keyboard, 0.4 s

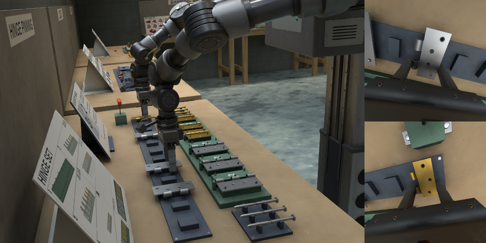R -196 493 1617, 2 100 -8, -23 8 97, 50. L -66 492 1085, 2 100 -8, -23 8 97, 64. Base. Camera 514, -2 31 95, 100 6 0

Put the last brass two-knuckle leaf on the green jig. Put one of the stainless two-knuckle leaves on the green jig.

R> r4 x9 L> r2 x10
